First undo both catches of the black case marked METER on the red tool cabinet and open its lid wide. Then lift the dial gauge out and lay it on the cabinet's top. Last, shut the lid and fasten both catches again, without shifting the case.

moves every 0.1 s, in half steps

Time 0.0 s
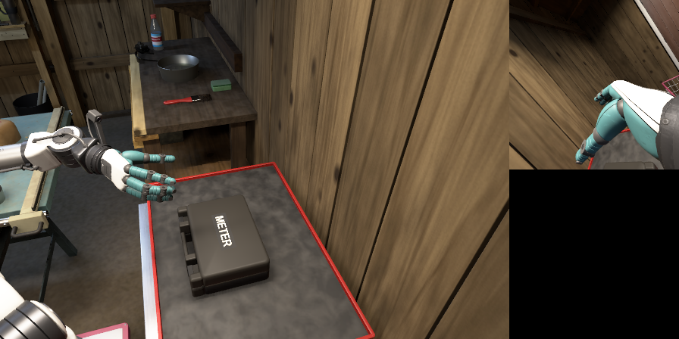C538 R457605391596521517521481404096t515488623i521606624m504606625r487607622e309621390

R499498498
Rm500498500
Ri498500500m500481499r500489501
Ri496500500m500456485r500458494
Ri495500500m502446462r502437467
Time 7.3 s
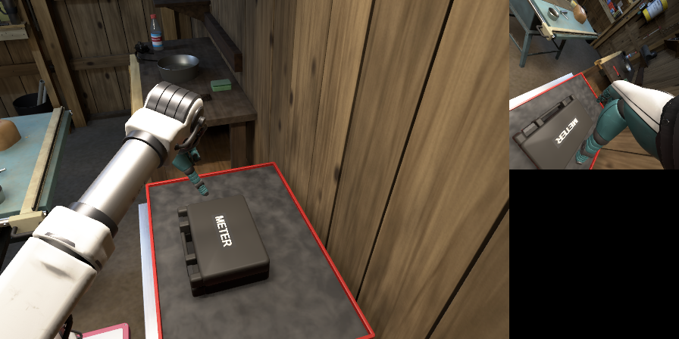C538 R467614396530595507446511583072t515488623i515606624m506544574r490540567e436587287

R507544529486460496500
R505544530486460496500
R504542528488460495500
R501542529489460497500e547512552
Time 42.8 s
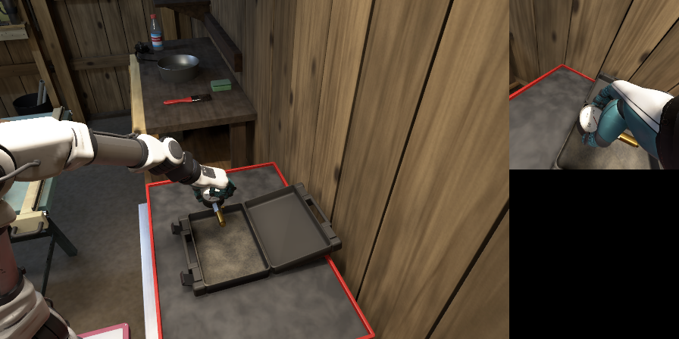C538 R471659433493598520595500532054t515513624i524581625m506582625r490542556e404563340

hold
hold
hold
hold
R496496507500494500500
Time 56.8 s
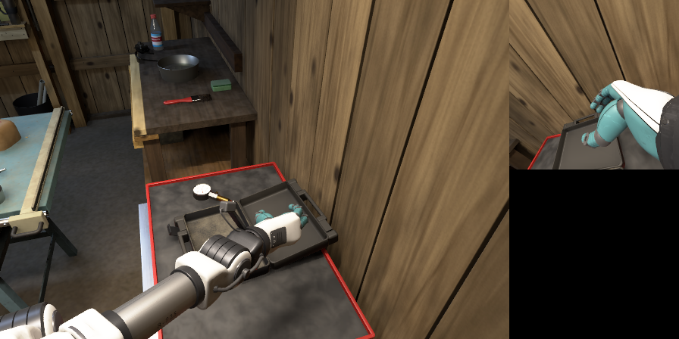C538 R513635392495548588600496509053t515513624i524580625m506581626r490540566e426593271

R452488466498480473500
R451494469498478473500
R449502471498478473500t500498500i500502500m500502500e517614418
R444512480498476473500e522622427
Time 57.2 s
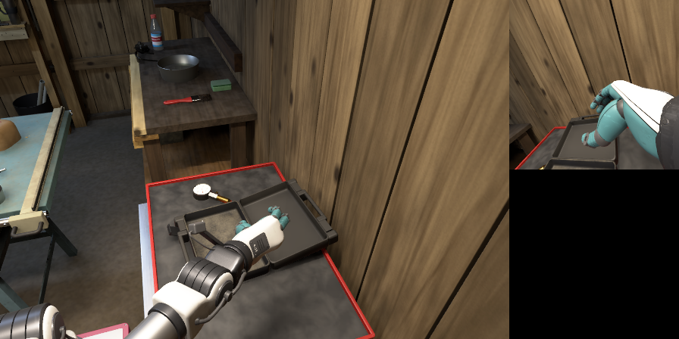C538 R501634385492552585593473525053t515513624i524581625m506581626r490540566e426611254

R442522482499476475500t500495500i500505500m500505500e526630436
R442530486499476477500e532638446
R445534490499474477500t500495500i500505500m500505500e530634460
R450538492499474477500t500496500i500504500m500504500e527624473
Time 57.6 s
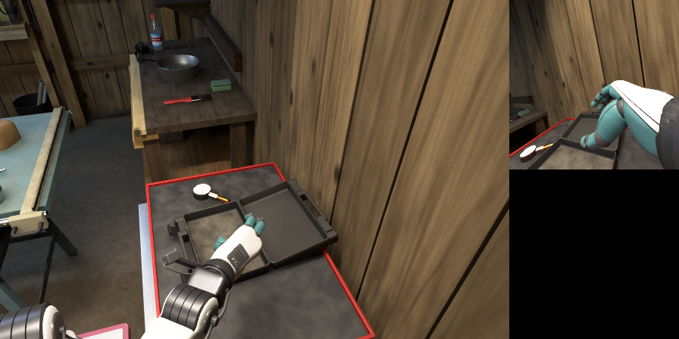C538 R488641382487555583580457541063t515508624i524586625m506586626r490540566e430637243

R452542494499474477500t500495500i500505500m500504500e524614482
R457544496499474477500t500495500i500504500m500504500e509576489
R460546498501474477500t500494500i500505500m500505500e498536492
R464546498501474475500t500495500i500504500m500505500e494514495
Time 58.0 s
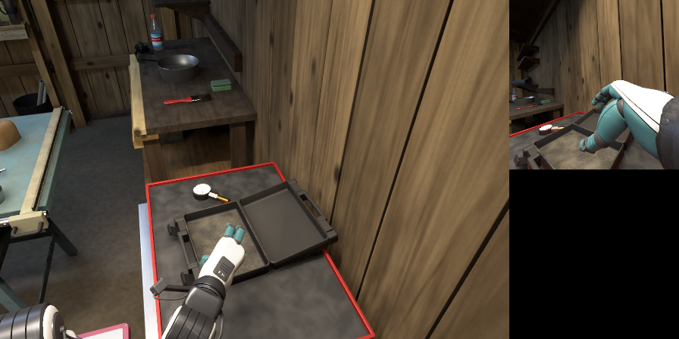C538 R479651381481557580563445555075t515502624i524592625m506592626r490540566e432653240

R468548499501474475500t500495500i500505500m500505500e499508498
R475550499502476479500i500503500e502508499
R479554498503482482500i500502500e502506501
R486548496503488489500e500504500
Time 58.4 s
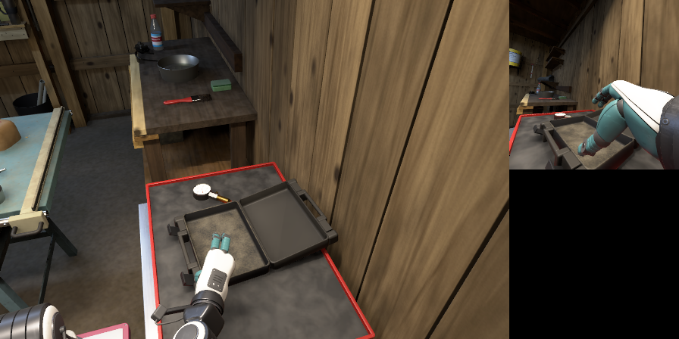C538 R473663382477559577544435562085t515497624i524597625m506597626r490540566e432655239

R493534492500494494500e498502499
R498520486e493500496
R501508483e488498495
R502504480e488498495
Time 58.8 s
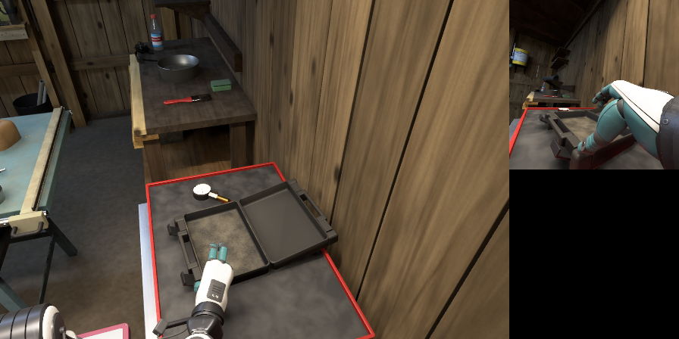C538 R472668379477560577540434563083t516499625i524597625m506597626r490540566e430656238

R502504480t498497499e488496495
R506496477t497495499e484486495
R505480475t499498500e480470496
R502452485e482444503
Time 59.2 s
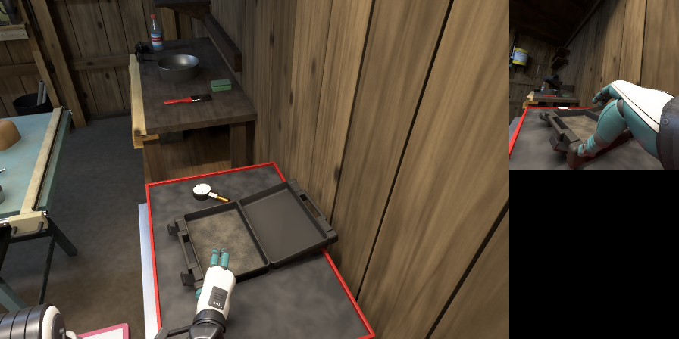C538 R474667375477560577540434563086t514496624i524597625m506597626r490540566e426653237

R499428496t501501500e488432510
R501430502e493446511
R501446502e496464507
R498468501e499484504
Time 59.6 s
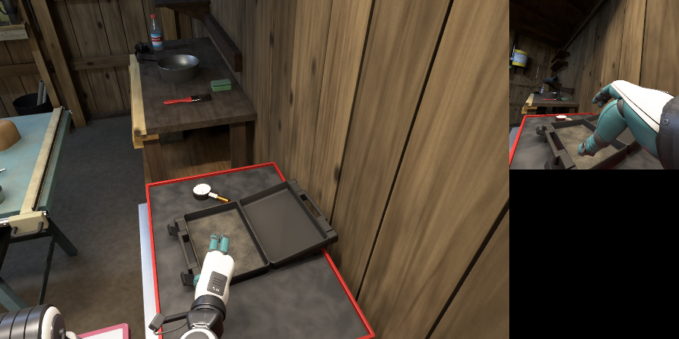C538 R474654375477560576540434564085t515497624i524597625m506597626r490540566e424641239

Re501498502
R498496499502500499500
hold
hold
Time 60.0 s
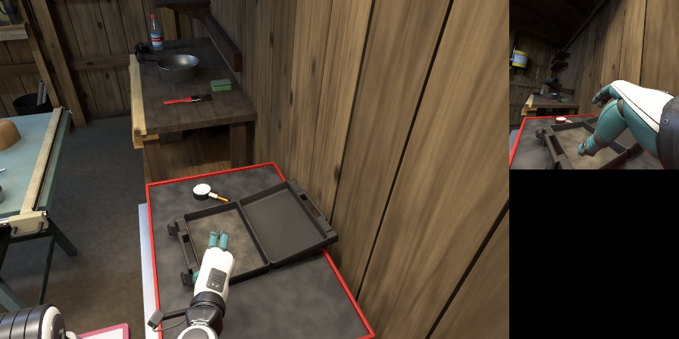C538 R474653375477560577540434563085t515497624i524597625m506597626r490540566e424640239

hold
R499498498
R501498498499500502500
R506498500499500509500
R511498501498500513500e514496506
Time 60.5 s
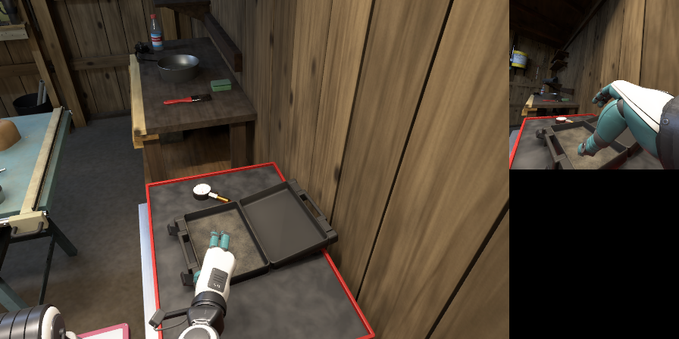C538 R474653376475560576542436564085t515497624i524597625m506597626r490540566e425639240

R516498504497500518500e519496509
R520500504497500524500e522490512
R525500507494502529500e528486517
R530500508492502534500e531484520
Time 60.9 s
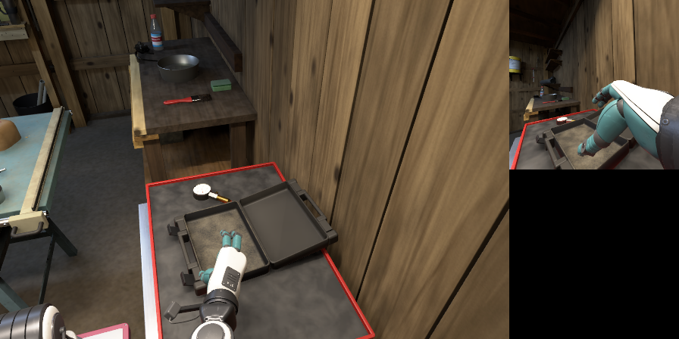C538 R479653377465557575553446566085t515497624i524597625m506597626r490540566e429638242

R533502511491504538500e534482523
R539502511488506543500e537480526
R542502514487506546500e538480530
R547502517487510548500e542478533
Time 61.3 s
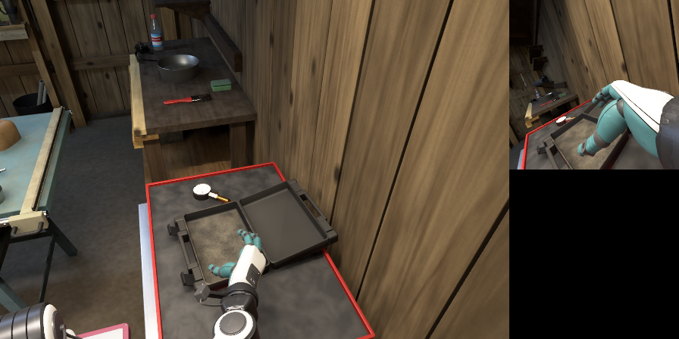C538 R487654380450549571568471567085t515497624i524597625m506597626r490540566e437634248

R551502518485512548500e540476536
R553502517482514551500e541474538
R556504520481518554500e542474542
R559504522480522552500e538472543
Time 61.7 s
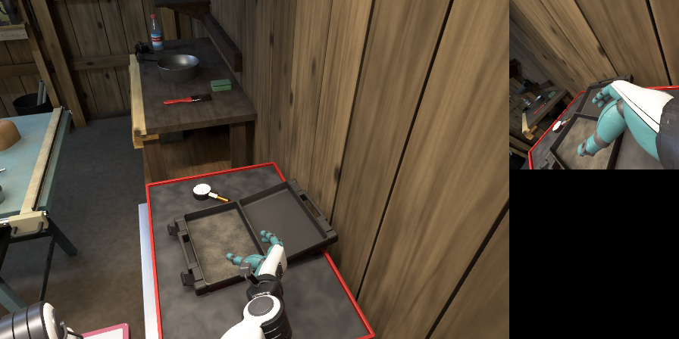C538 R498655385441537572579508561085t515497624i524597625m506597626r490540566e446629256

R561504521480524552500e539472545
R563502521480526550500e537472547
R563502521481530548500e533474546
R560500519482532545500e531474547
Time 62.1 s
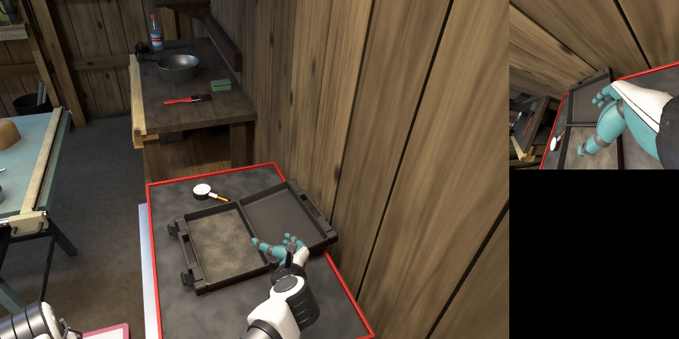C538 R512656390444526578578547541085t515497624i524597625m506597626r490540566e454623266

R560500517481532541500e529476548
R560498517483534539500e527476546
R557496516484536536500e522476545
R552494513485534532500e519478542
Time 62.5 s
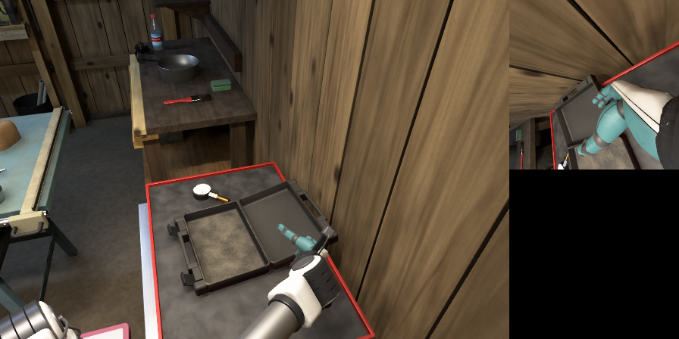C538 R525656394455521587569570518085t515497624i524597625m506597626r490540566e460618276

R547494509487532527500e516482539
R544494507491530524500e515484535
R538492507491528519500e512484534
R531492505493524517500e511488528
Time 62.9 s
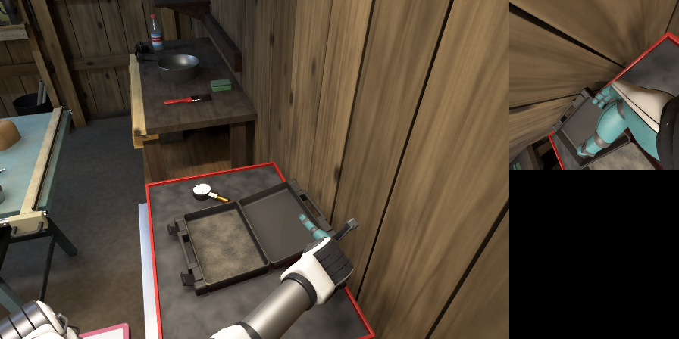C538 R537655397473522594554584495085t515497624i524597625m506597626r490540566e463615283

R526492503494522514500e509490524
R519494500497516509500e505492517
R513494500497510505500e504494513
R506494498499506502500e504498507
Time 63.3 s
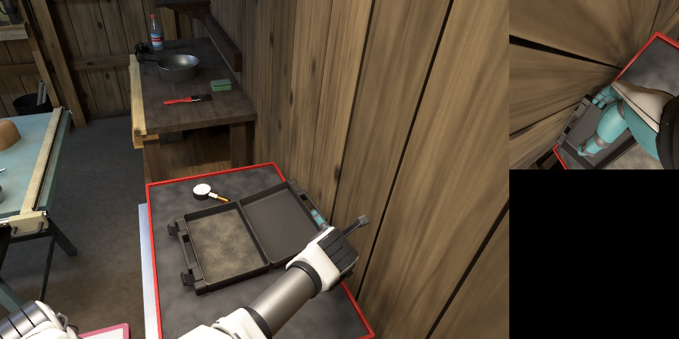C538 R542655398483524596545588486085t515497624i524597625m506597626r490540566e464613287

R501496498
hold
hold
R499498498t500502500i500499500m500499500
R507512504t500505501i500498501
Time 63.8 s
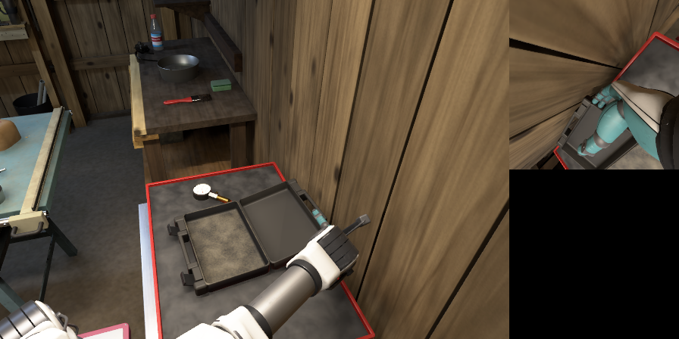C538 R542654398484524596545588485085t515497624i524597625m506597626r490540566e464613287

R521528513t500513501i500494501m500494500r500500498
R531542520t500505500i500496500m500496500r500501500
R536552522i500499499m500495500r500500501
R531554520t500499499i500499499m500496500r500500501
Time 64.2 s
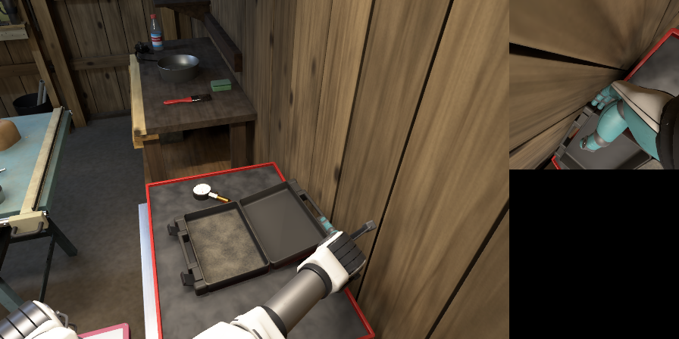C538 R549664402484524596545588486072t515505625i524592626m506592626r490541566e471619292

R519544515i500497500
R509534508t500505500m500497499
R503528503t499500500i500497500m500499500
hold
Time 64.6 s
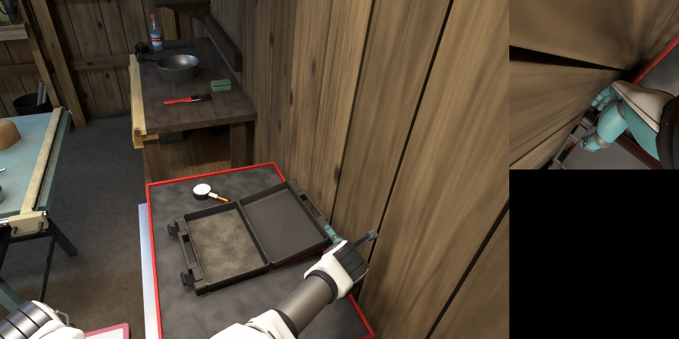C538 R552673405484524596545588486066t515507624i524589626m506588625r490540566e475624294

R498500499t500498500m500501500
Rt500499500
hold
hold
R495498506
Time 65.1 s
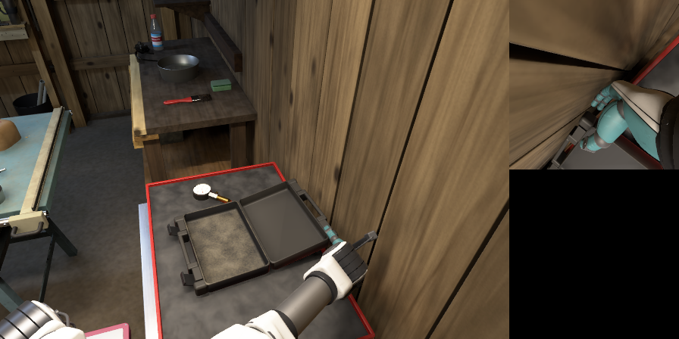C538 R552673405484524596545588485068t515506624i524588625m506588625r490540566e475624294

R491498513
R489498520
R491496519
R491496519
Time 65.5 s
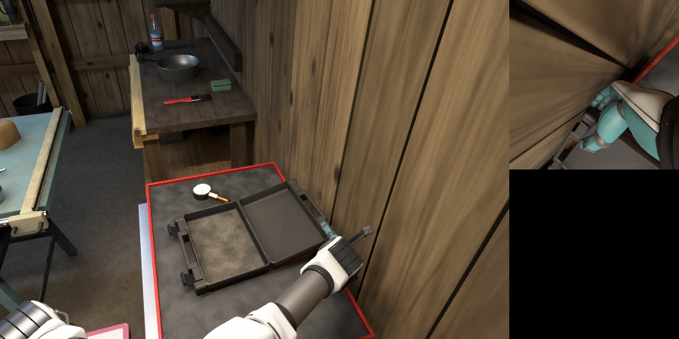C538 R550673409484524596545588485068t515506624i524588625m506588625r490540566e475623296

R492496515
R492494509e504502505
R492492500499500498500e500502500
R491490497
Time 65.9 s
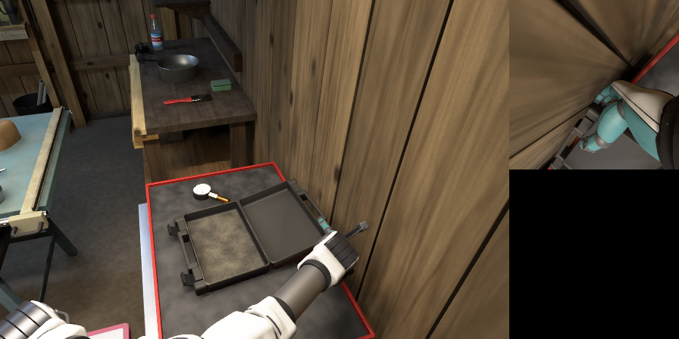C538 R549673412484524596545588485068t515506624i524588625m506588625r490540566e475622297

R490486495501500498500
R490482495501498496500
R490478495500498492500t500501500m500499500
R491472497498498488500t500506500i500496500m500497500r500500499
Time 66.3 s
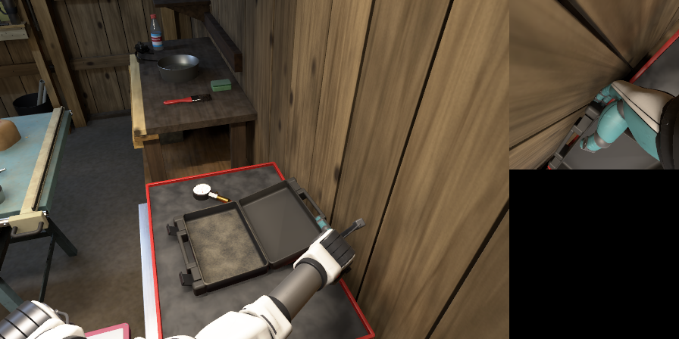C538 R547671411484525596547587485069t515506624i524590625m506588625r490540566e473620296

R491466499497498484500t501511500i500494501m500495500r500500497
R489460497496496480500t501517499i499490500m500492499
R486456496496496478500t500499500i500499500m501500500r500500501
R486456494497496478500t499491500i500500499m500502500
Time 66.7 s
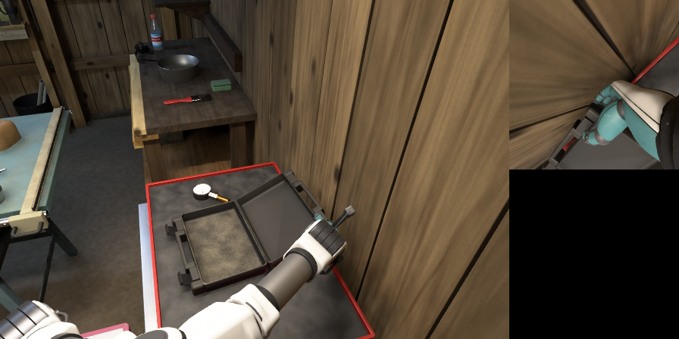C538 R545663411486529595560579485050t516518624i523584625m506583625r490540564e469613295

R484458495497494478500t499490500i500501500
R486464494496494480500i500499500r500500501
R486472496497496484500
R491480497i501498500m500499500
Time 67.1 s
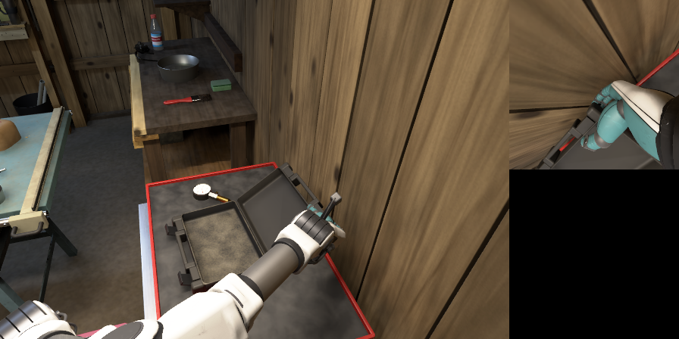C538 R542657410487533593570569485063t515509624i523586625m506586625r490540566e464606294

hold
hold
Ri500498500
R497494497499500498500t500501500i500497500m500499500
R492484494500498492500
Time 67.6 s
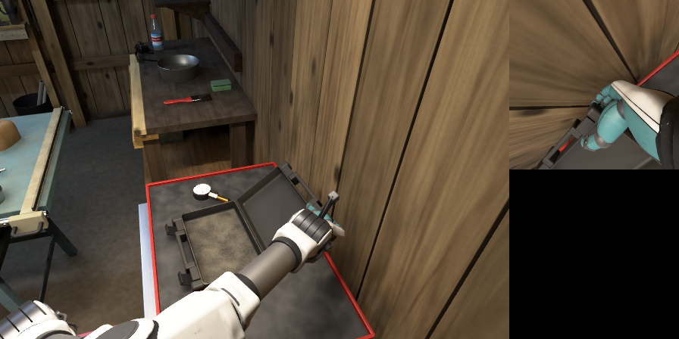C538 R542655410487534593572568485062t515509624i524585625m506585625r490540566e463606294

R485474492498496486500t500502500
R476462489496494478500t500506500i500497500m500498500r500500499
R469452487496492472500t501511499i499494500m500495499r500500497
R464452484496490472500t501517499i499491500m500492499
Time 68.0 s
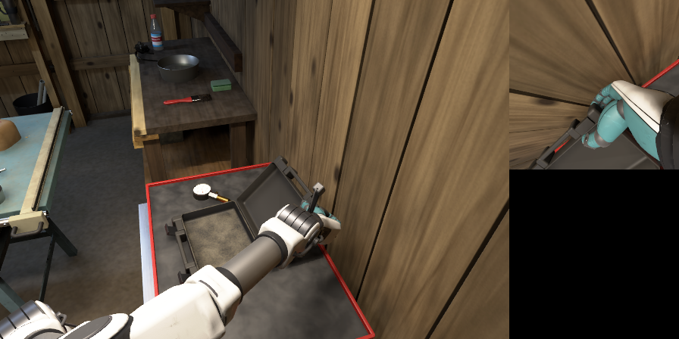C538 R537649408489538592582555487053t515515624i524583625m506583625r490540565e456599292

R463458482496488472500t500499500i500499500m501500500r500500501e461480476
R461462481498488471500t499491501m500501501e464486471
R461466481499488471500t499490501
R460468479499486471500i500501500r500500501
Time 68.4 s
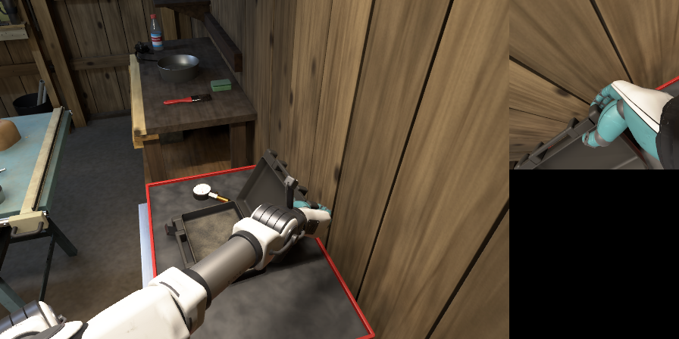C538 R529641405490543590593536493054t515513624i524582625m506583626r490540566e447595286

R459470477500486473500m500498500
R458474477500484473500
R455478476500484473500t500501500m500499500
R455484476500486473500t501506499i500497500m500497499r500500499
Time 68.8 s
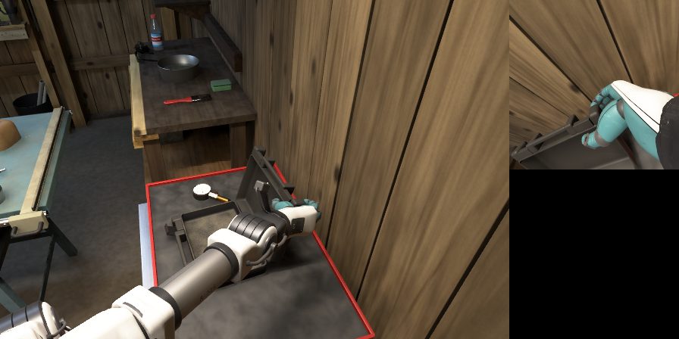C538 R520636400489546588599516504055t515512625i523582625m506583626r490540566e439595278

R453488475500484473500t501511499i500495500m500495499r500500497
R451490475500484473500t501515498i500493500m500492498
R453492475501484475500t500495500i500501500m500499500r500500501
R456492472501484475500
